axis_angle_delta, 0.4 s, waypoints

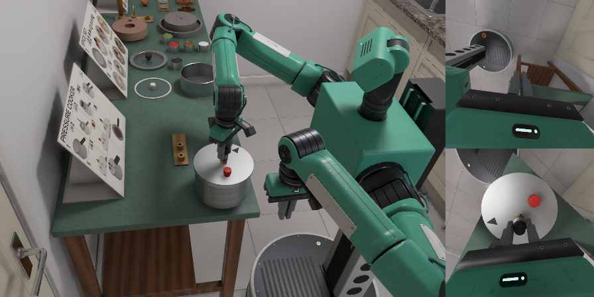R 442 -88 1028, -1 0 -100, 68 74 -1, 27. L 353 250 1143, -1 0 -100, 100 4 -1, 5. Camera 622 800 1874, -14 -72 -68, -99 14 6

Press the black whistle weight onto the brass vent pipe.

right position: 0.0 0.0 -0.6; gripper: 0.0
left position: 0.0 0.0 0.0; rotation: 0.96 0.25 -0.13 0.1; gripper: 0.7
